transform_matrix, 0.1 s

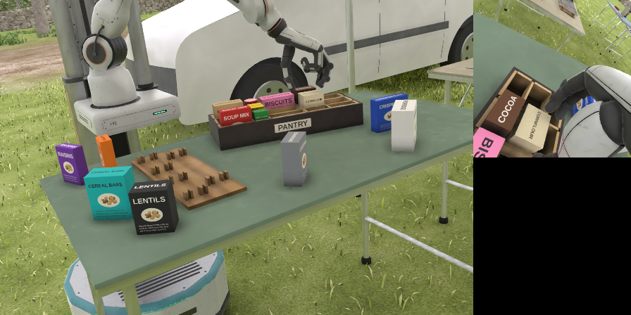R 452 519 151, -1 2 -100, 37 93 1, 71, tips 21 21 177, 34 113 178, 9 113 178, -14 57 94, -31 55 84. Base. Camera 1697 -414 491, -83 43 -34, 50 86 -12
matrix: -0.929 0.369 -0.006 0.452 0.369 0.929 0.018 0.519 0.012 0.014 -1.000 0.151; gripper: 0.071; thumb: 0.021 0.021 0.177; index: 0.034 0.113 0.178; middle: 0.009 0.113 0.178; ring: -0.014 0.057 0.094; little: -0.031 0.055 0.084
base: 0.000 0.000 0.000

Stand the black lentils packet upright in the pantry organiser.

matrix: -0.882 0.472 -0.003 0.473 0.472 0.882 0.009 0.475 0.007 0.006 -1.000 0.155; thumb: 0.021 0.020 0.177; index: 0.034 0.112 0.178; ring: -0.014 0.057 0.095; little: -0.030 0.056 0.084
